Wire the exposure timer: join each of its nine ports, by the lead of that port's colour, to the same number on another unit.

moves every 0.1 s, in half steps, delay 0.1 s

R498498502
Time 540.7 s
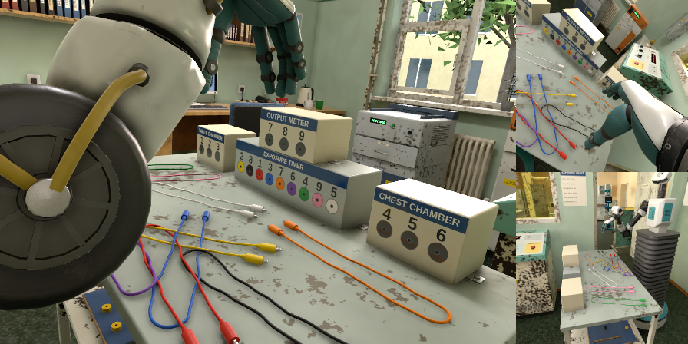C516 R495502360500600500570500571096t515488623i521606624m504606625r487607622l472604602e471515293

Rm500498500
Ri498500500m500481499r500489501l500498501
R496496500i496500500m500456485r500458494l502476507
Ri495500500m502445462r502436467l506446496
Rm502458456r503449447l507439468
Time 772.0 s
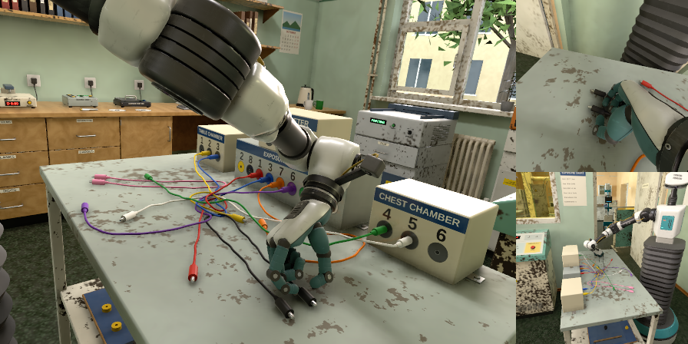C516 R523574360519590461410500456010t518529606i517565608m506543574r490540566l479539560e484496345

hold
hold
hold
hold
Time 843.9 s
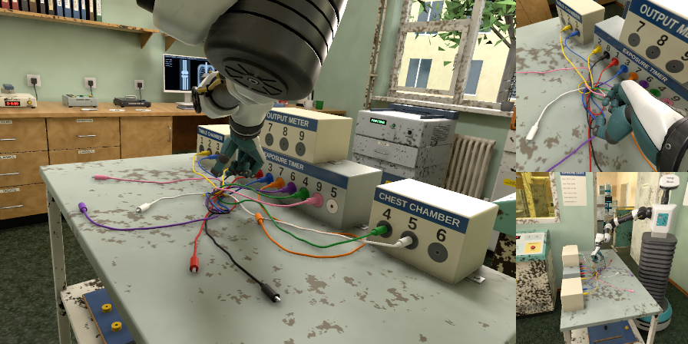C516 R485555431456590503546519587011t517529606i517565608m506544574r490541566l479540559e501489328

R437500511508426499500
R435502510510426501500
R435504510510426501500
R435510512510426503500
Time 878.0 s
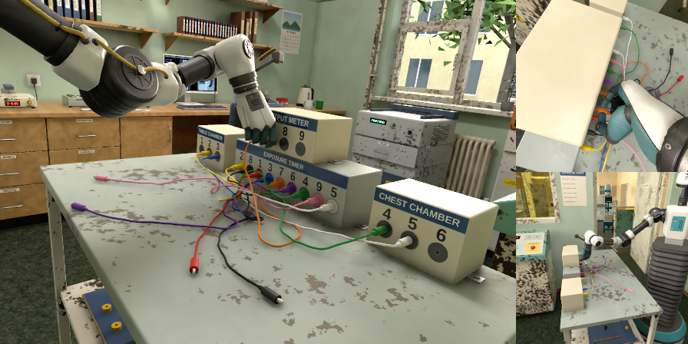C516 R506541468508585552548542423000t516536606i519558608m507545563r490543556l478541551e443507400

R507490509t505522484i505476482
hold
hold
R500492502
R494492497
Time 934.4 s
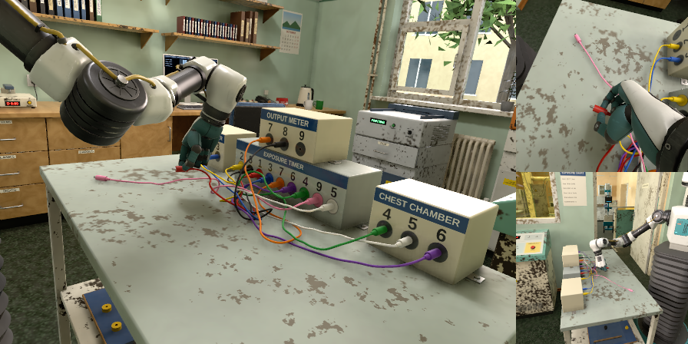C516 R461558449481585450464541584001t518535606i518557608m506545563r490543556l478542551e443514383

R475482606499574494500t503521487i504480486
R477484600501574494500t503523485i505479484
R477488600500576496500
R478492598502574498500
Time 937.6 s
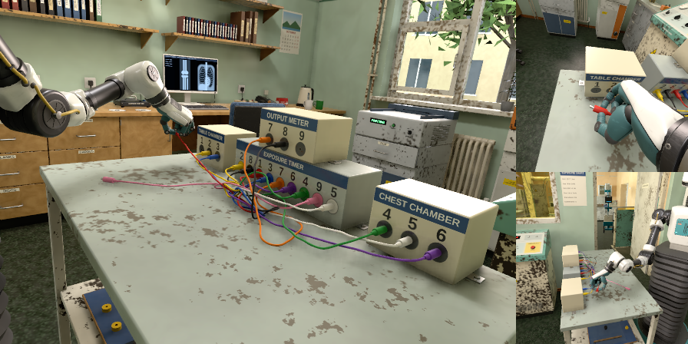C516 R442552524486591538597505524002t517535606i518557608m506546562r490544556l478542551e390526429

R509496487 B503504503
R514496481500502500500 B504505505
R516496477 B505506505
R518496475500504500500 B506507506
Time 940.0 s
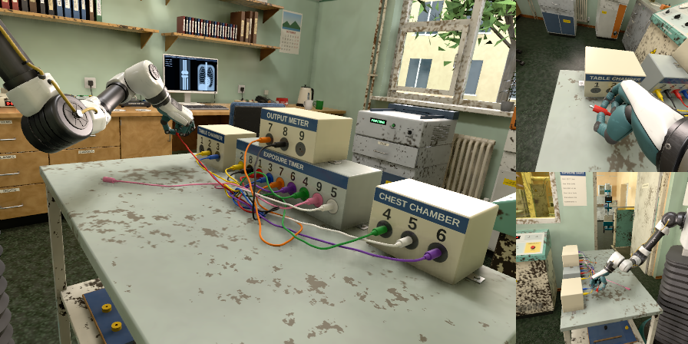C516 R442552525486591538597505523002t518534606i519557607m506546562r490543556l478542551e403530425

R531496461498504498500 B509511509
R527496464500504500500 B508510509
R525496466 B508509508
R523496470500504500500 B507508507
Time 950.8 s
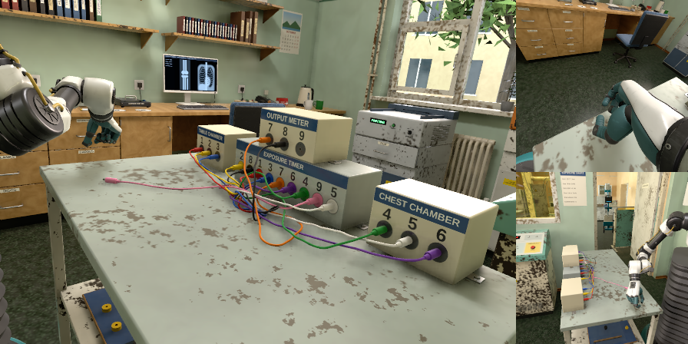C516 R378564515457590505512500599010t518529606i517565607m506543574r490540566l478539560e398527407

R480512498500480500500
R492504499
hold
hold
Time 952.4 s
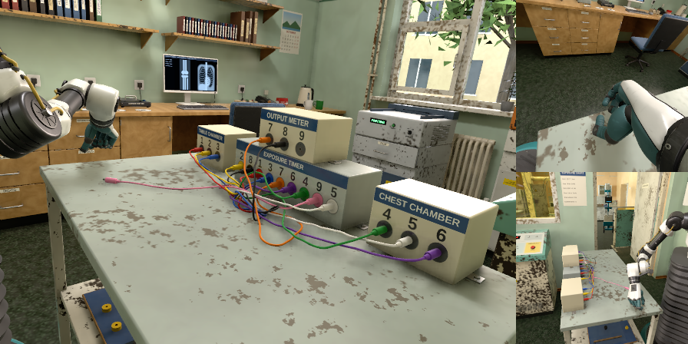C516 R377567513456590500501500600010t518529606i517565607m506543574r490540566l478539560e398529406

B474471466
B472470465
B472469464
B474471466
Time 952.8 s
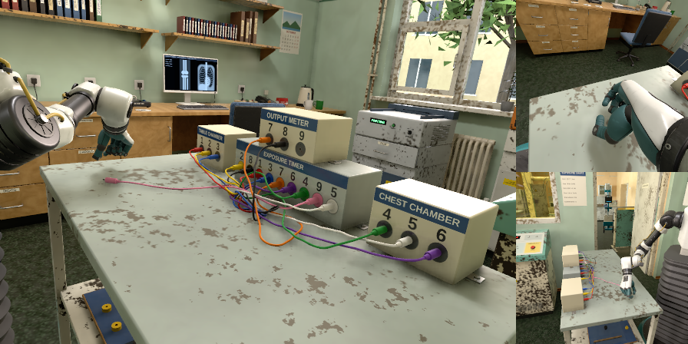C516 R396567493456590505510500599010t518529606i517565607m506543574r490540566l478539560e406529387

B477475469
B482480476
B488486483
B494493492
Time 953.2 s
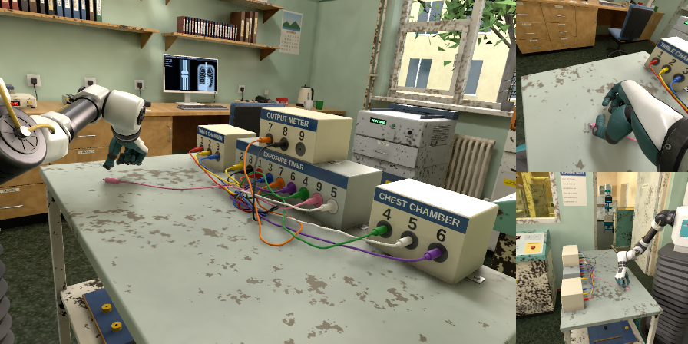C516 R412566474457590509519499598010t518529606i517565607m506543574r490540566l478539560e411529368

hold
hold
hold
hold
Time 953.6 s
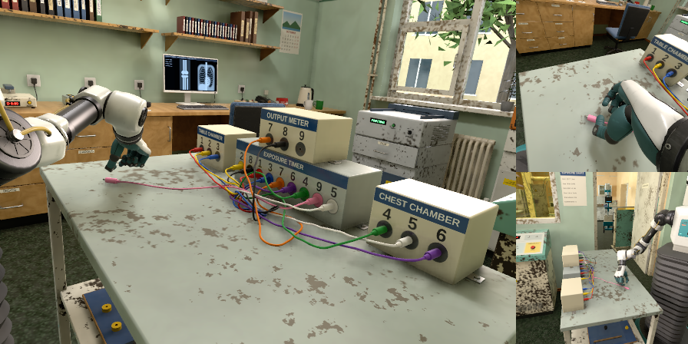C516 R413566472457590509521500598010t518529606i517565607m506543574r490540566l478539560e412530365

hold
R506484499t500498500i500501500
R512466499
R520448498
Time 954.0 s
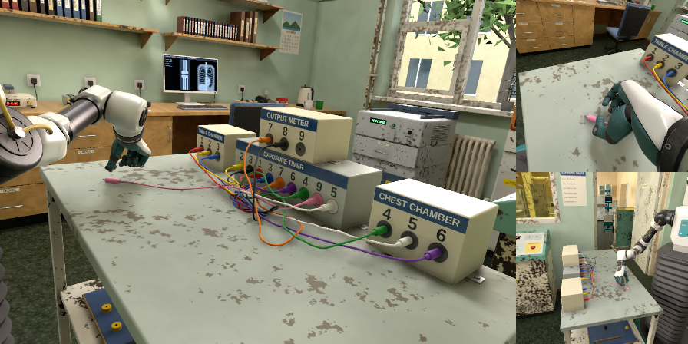C516 R414566471457590509521500598011t518529606i517566607m506543574r490540566l478539560e413529365

R522444496i500501500
R520448496
R514462497
R506478499
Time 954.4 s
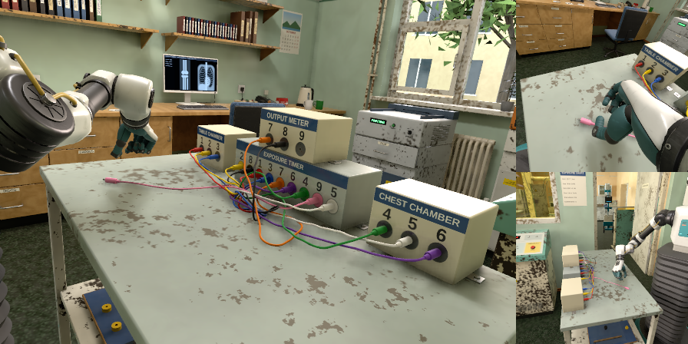C516 R419556470458590509521500598013t518527606i517567607m506543574r490540566l478539560e427518362

hold
R498496502
hold
hold
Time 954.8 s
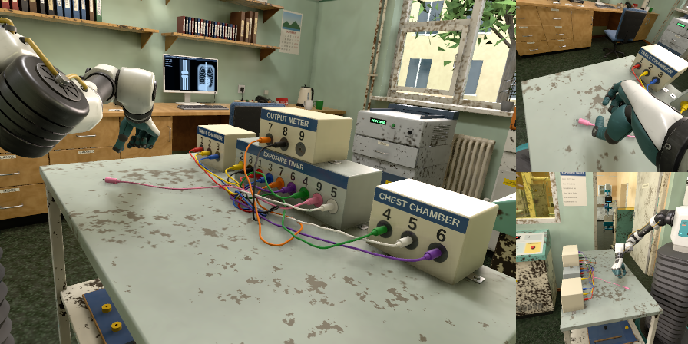C516 R420553470457590509521500598013t518527606i517567607m506543574r490540566l478539560e431514361

B499499500
B495494500
B490486500
B484479501
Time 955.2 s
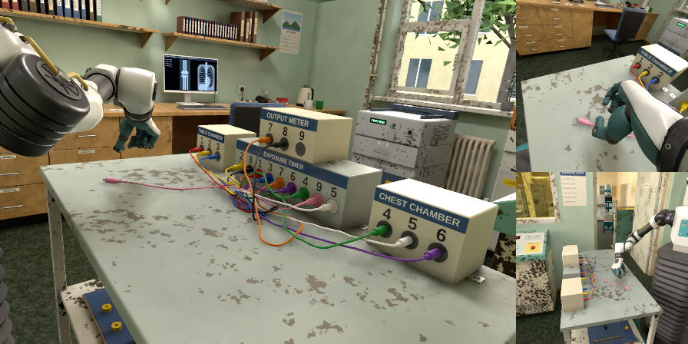C516 R420553470457590509521500598013t518527606i517567607m506543574r490540566l478539560e431514360

B480474501
B477470501
B476468501
B476468501
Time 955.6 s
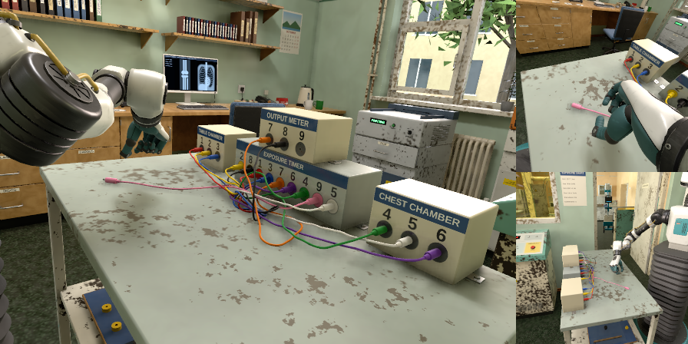C516 R429554457457590509520500598013t518527606i517567607m506543574r490540566l478539560e439513350

B477470501
B480473501
B484479501
B489486500
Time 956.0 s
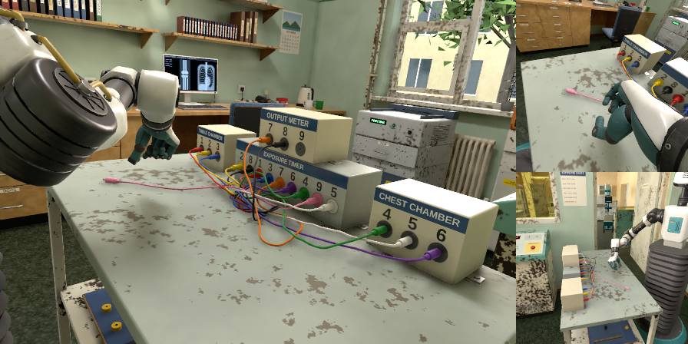C516 R438553445457590509520500598013t518527606i517567607m506543574r490540566l478539560e448514338

hold
hold
hold
hold
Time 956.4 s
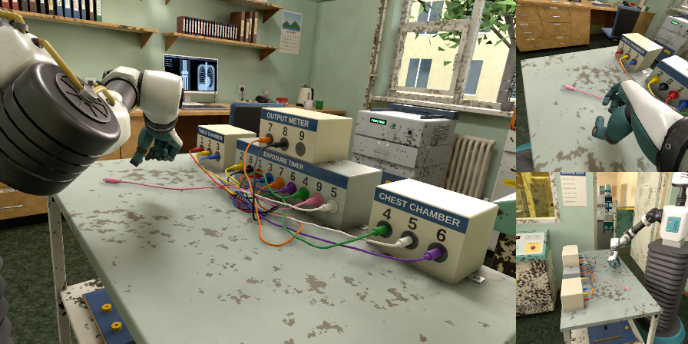C516 R439553443457590509520500598013t518527606i517567607m506543574r490540566l478539560e450515335

hold
hold
hold
hold
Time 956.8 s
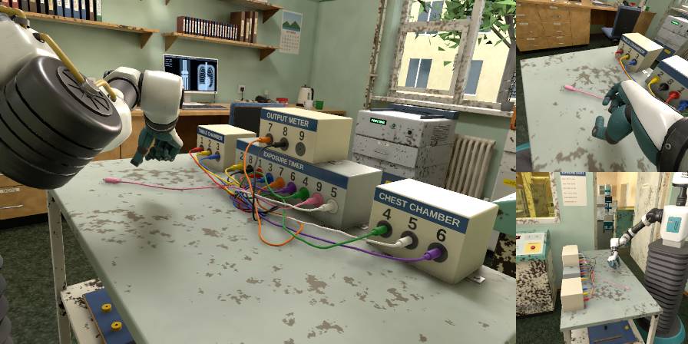C516 R439553443457590509520500598013t518527606i517567607m506543574r490540566l478539560e451514334

hold
hold
hold
R519502510
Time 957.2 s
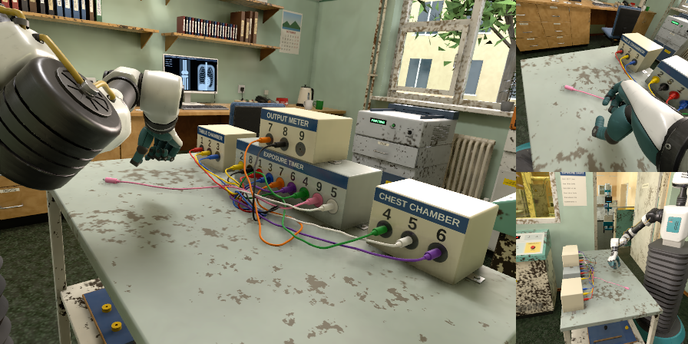C516 R439553443457590509520500598013t518527606i517567607m506543574r490540566l478539560e451514334

R540504520500498500500
R566506532
R579504539500496500500
R592502546
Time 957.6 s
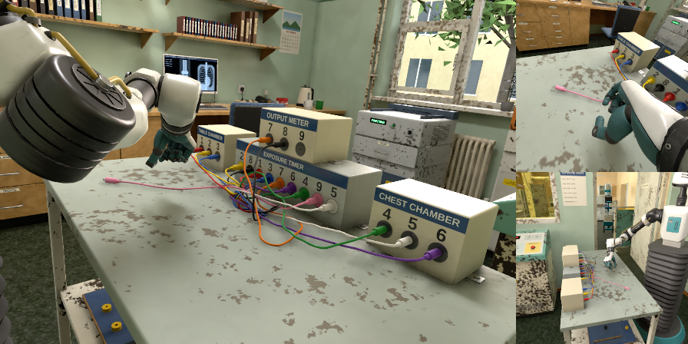C516 R448555447457590509519500598013t518527606i517567607m506543574r490540566l478539560e453513338

R598500549500496498500
R602506549500496498500
R596514546
R581532539500498500500
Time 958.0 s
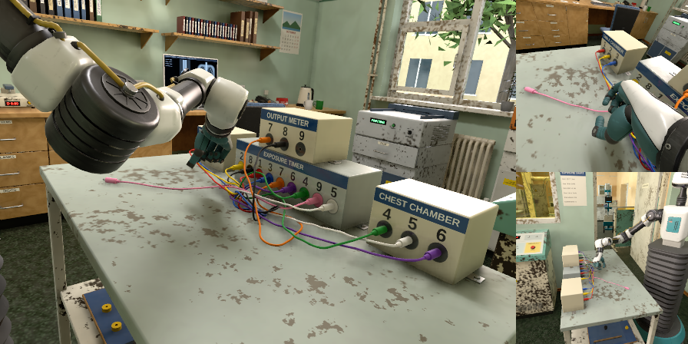C516 R469556457457590507516500599013t518527606i517567607m506543574r490540566l478539560e456515353

R562546529
R538546519500498498500
R525534512
R514516505
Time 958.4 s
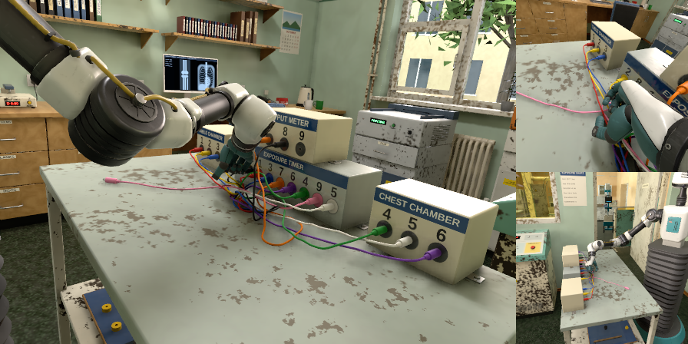C516 R480565463456590507514500599013t518527606i517567607m506543574r490540566l478539560e453517369

hold
hold
R496496500500500500500
hold
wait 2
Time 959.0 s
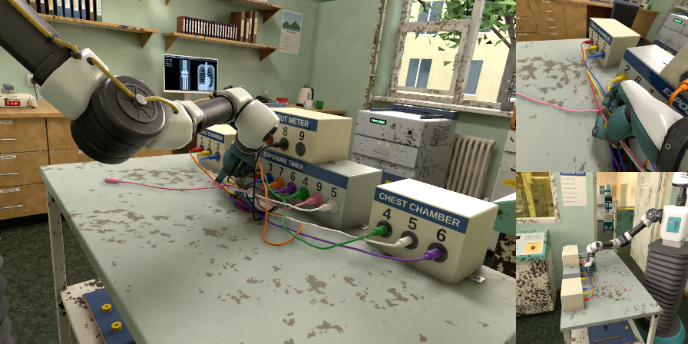C516 R482566463457590507514500599013t518527606i517567607m506543574r490540566l478539560e452518372

hold
R496494496
hold
hold
hold
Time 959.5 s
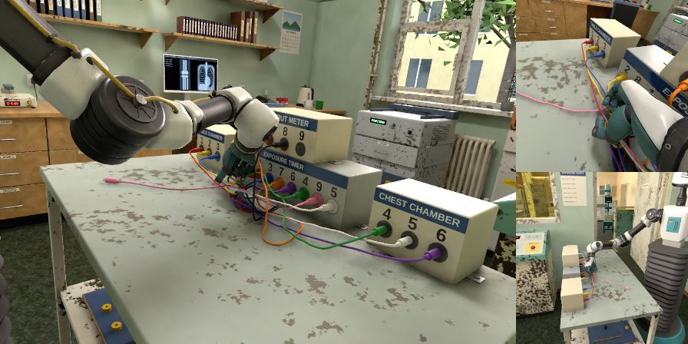C516 R481566463457590507514500599013t518527606i517567607m506543574r490540566l478539560e453518371

R490478495
R479462492t500504499i500496499m500500499r500500499l500500499
R463454491t500501500i500499500m500501500r500501500l501500500
R449462490t500506498i501494498m500500499r500500499l500500499
R433476490500502500500t500499501i500500501m500500501r500500501l500500501
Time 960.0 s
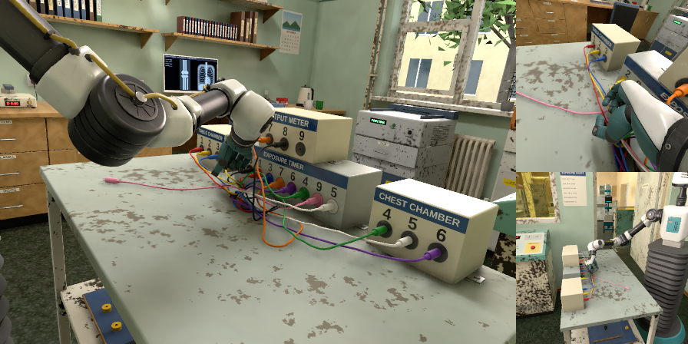C516 R478561462457590507515500599010t518529606i518565607m506543574r490540565l479539559e454517366

R423492489t500504499i501495499m500500499r500500499l500500499
R414514491500504502500t500498501i500502501m500500501r500500501l500500501
R414528491
R414532493i499503501
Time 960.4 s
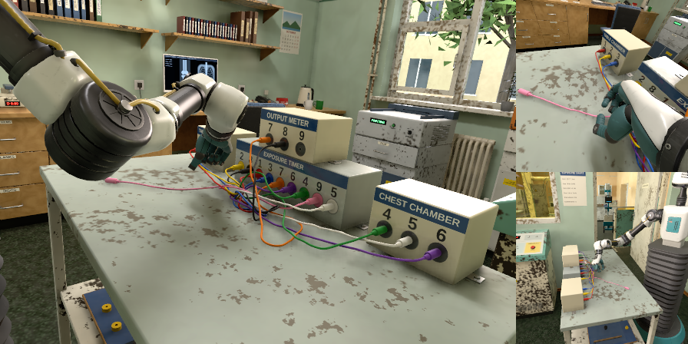C516 R466558460457590507516500599007t518531605i518562607m506544573r490540565l479539559e450520358

R420526495500502500500
R432518496
R452512496
R474504498
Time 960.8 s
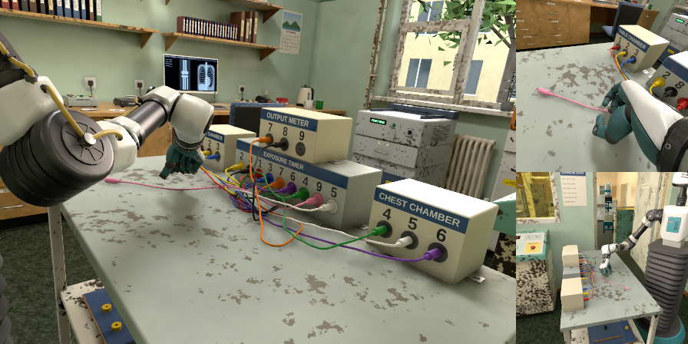C516 R448565459457590508518500598010t518529606i517565608m506543574r490540566l478539560e439529355

hold
hold
hold
hold
hold
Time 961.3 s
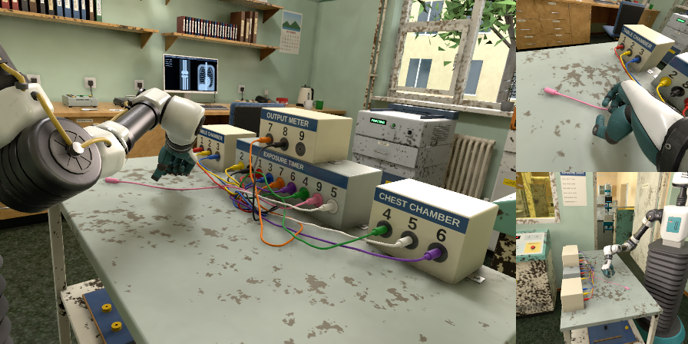C516 R445566458457590508518500598010t518529606i517565608m506543574r490540566l478539560e437530355

R498498502
hold
hold
R498498500
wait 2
B500504500
B502516500
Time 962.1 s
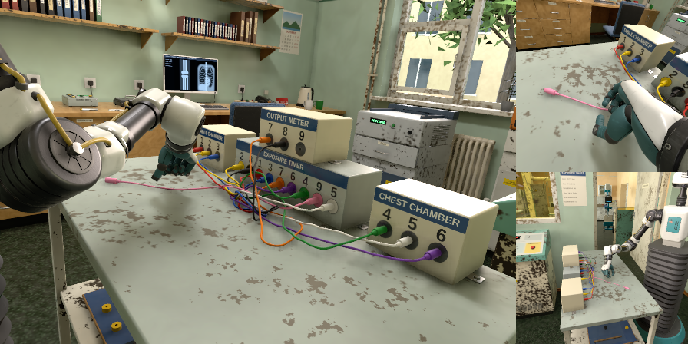C516 R445566458457590508518500598010t518529606i517565608m506543574r490540566l478539560e437530355

B503533499
B504546499
B505552499
B505549500
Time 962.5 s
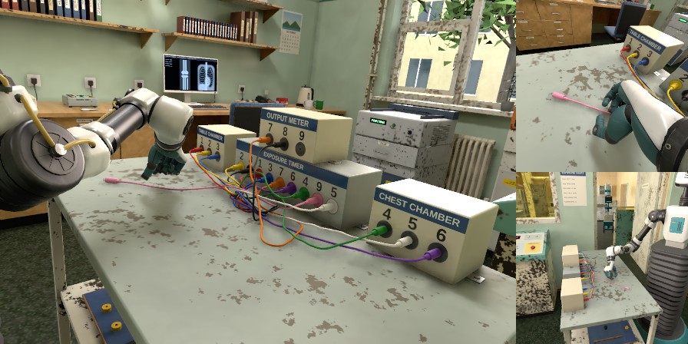C516 R436566462456590508518500598010t518529606i517565608m506543574r490540566l478539560e425531359

B504537500
B502519500
hold
hold
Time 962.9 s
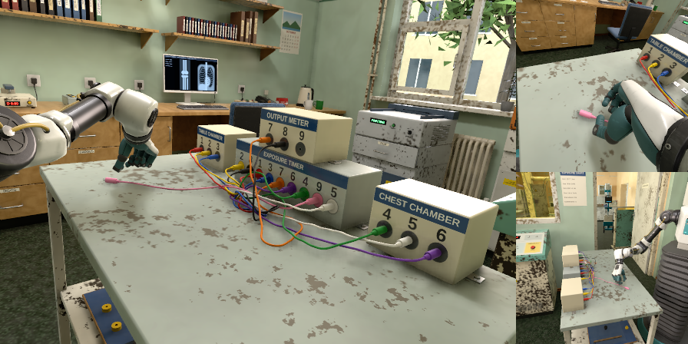C516 R419566469458590508518500598010t518529606i517565608m506543574r490540566l478539560e412530365

hold
hold
hold
hold
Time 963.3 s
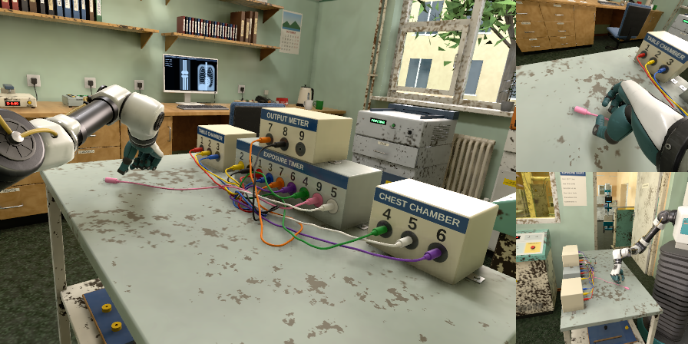C516 R422567468457590508518500598010t518529606i517565608m506543574r490540566l478539560e412530365

hold
hold
R486506501
R470516503
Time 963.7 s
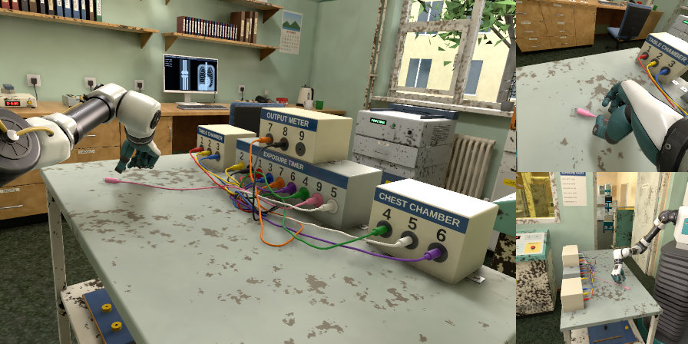C516 R420566468457590508518500598010t518529606i517565608m506543574r490540566l478539560e412530365

R455524506
R457526506
R467528505
R482528502
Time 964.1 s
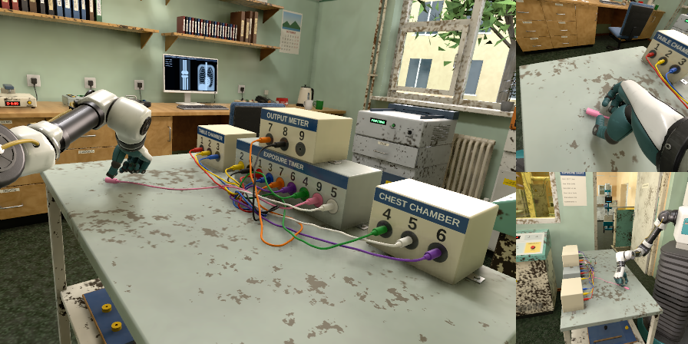C516 R414571469457590508518500598010t518529606i517565608m506543574r490540566l478539560e404535366

R492520501
R496514500
hold
hold
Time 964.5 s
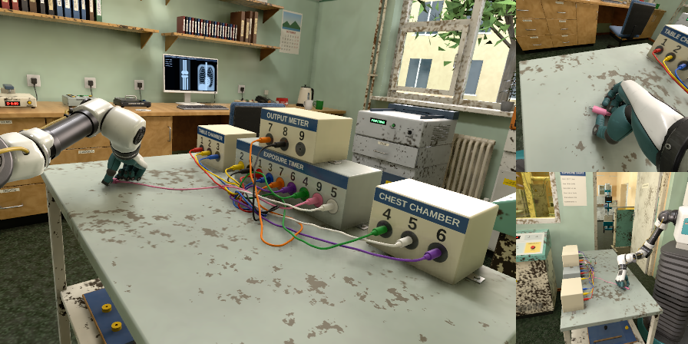C516 R412575469457590508518500598010t518529606i517565608m506543574r490540566l478539560e400536367

hold
Rt500505500i501495500
R498498500
Ri501495500
Ri500495500
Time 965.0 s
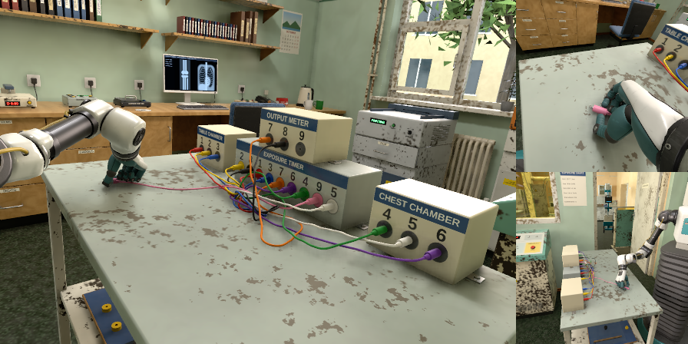C516 R412576469457590508518500598007t518531606i518563608m506543574r490540566l478539560e399537367

Ri500495500
Rt501506496i502491495m500500499r500500498l501500499
Rt502517490i504483488m500500497r500500497l501500497
Rt503524485i505478483
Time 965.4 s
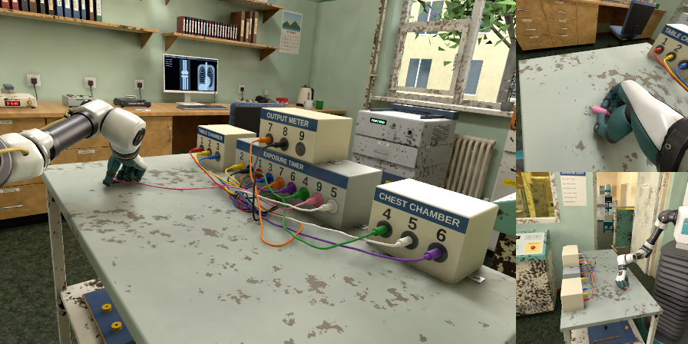C516 R412576469457590508518500598002t518534606i519558608m506543574r490540566l479539560e399537367

Rm500500497r500500497l500500497
Rt503524485i505477484m500500497r500500497l500500498
Rt503522486i505478485m500500497r500500497l500500498
Rt502518489i504482488m500500497r500500497l501501498
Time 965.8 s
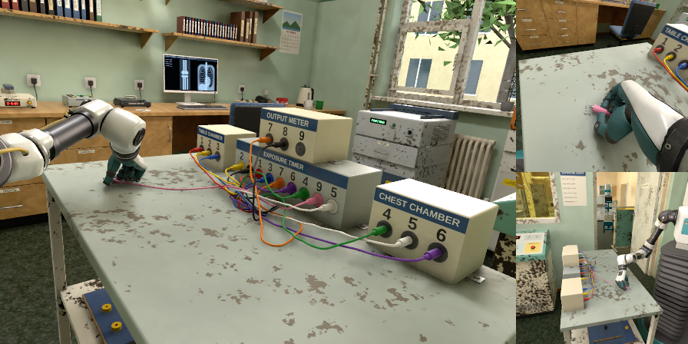C516 R412576469457590508518500598001t518535606i518557608m507544570r490540562l479539556e399537367

Rt501514492i503485491m500500497r500500497l501501498
Rt501511494i503488493m500500497l500501498
R498486500500502500500m500500497r500501497l500500498
R498462500500508500500m500500497l500500498
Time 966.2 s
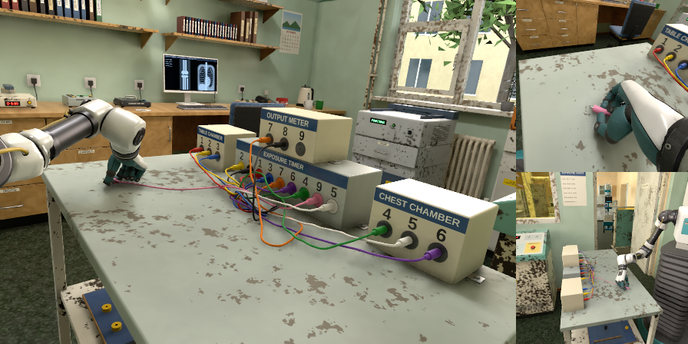C516 R412576469457590508518500598001t518535606i518557608m507544567r491540559l479540554e399537367

R510436495500520500500
R531420485498534500500
R559422473498548500500t501513493i503487491m500501499r499502499l500501499
R583436463498560500500t501514492i503486490
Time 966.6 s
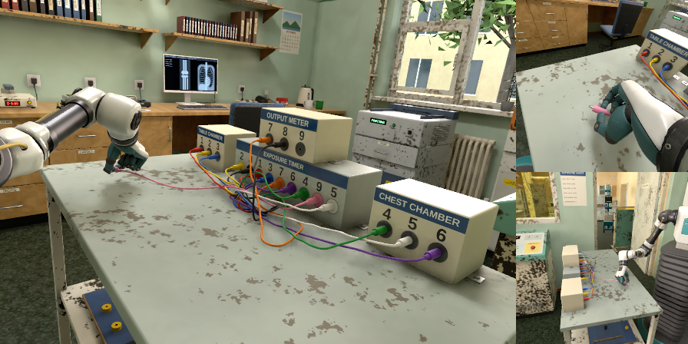C516 R413568469458590512527500596001t518535606i518557608m507544564r491541557l479540552e403535363

R600452458496568500500t502517490i504484488m500501499
R606464457496572500500t502519488i504482486
R606472457498572500500t503521486i505480484r500501500
R606480457498572500500t503523484i505478482
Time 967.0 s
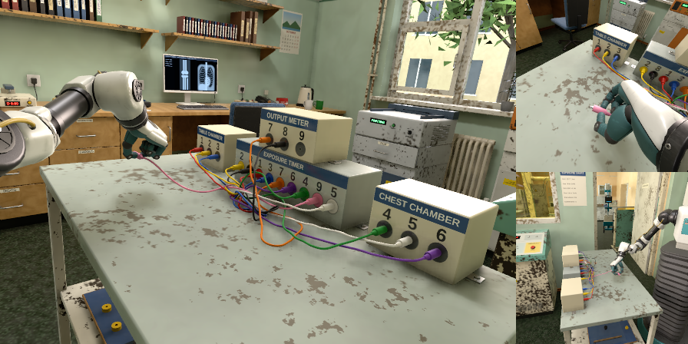C516 R434555461468590528569502573001t518535606i518557608m507545563r490542556l478541551e416525351

R608480457496572500500t503524484i505477482
R608480459496572502500
R608480459496572502500
R608478457496572502500
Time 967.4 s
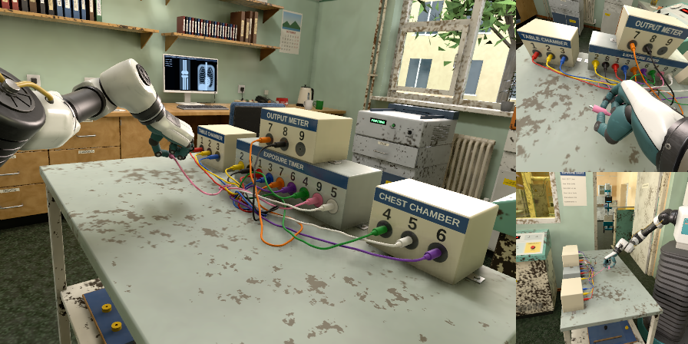C516 R453552454481591538592503538001t518535606i519557608m507545563r490543556l478541551e426514346

R608474459498572502500
R608472457498574502500
R606470459498572502500
R608470459496572502500
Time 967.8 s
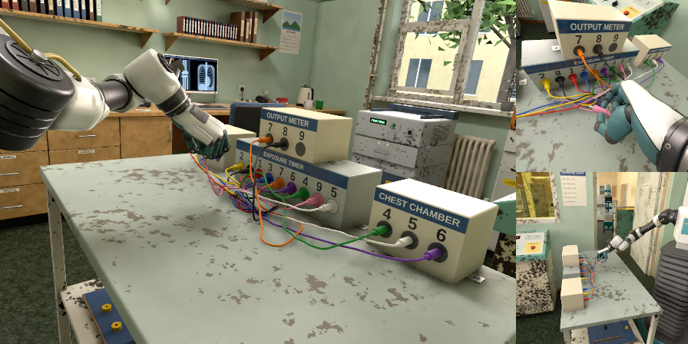C516 R478547444502591541598505484001t518535606i519557608m507545563r490543556l478541551e433508350

R609472465498572502500
R611476471498572504500
R603484489500560502500
R589498514498544502500
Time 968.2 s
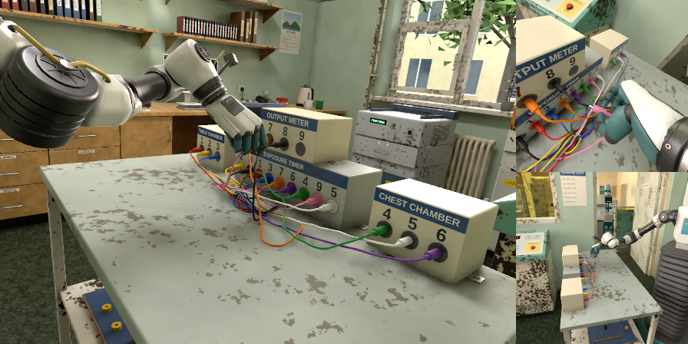C516 R502541437519592535579507439001t518535606i519557608m507545563r490543556l478541551e434511365

R570510532498528502500
R547512536498516502500
R528508528500508500500
R511504515500504498500
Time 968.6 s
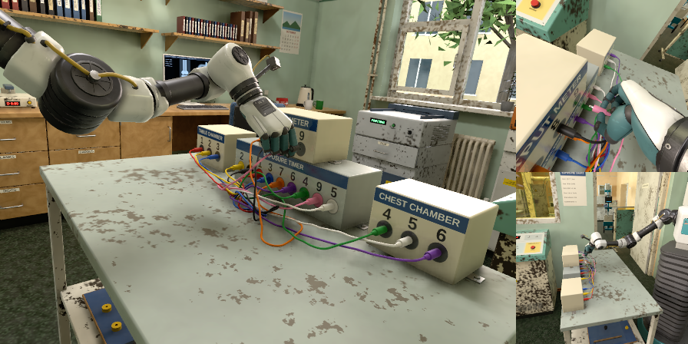C516 R518542440525592529562507422001t518535606i519557608m507545563r490543556l478541551e432511390

hold
Rt502519488i504481485m500501499r500501499l500501499
R496496500t501515491i503484489m500501498r500501498
Rt501510494i503488492
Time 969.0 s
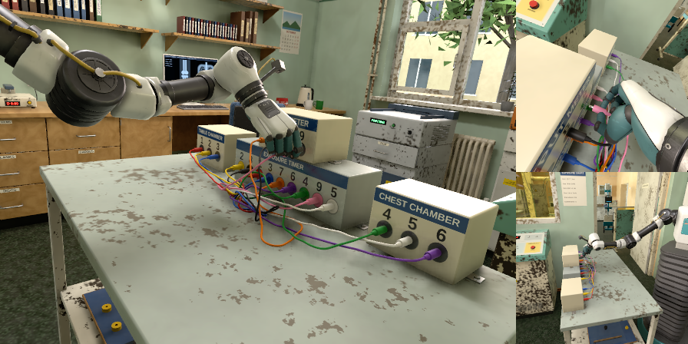C516 R520543442526592528561507421001t518535606i519557608m507545562r490543556l478542551e431510395

Rm500499500
Rt501511494r500500501
R496494498
hold
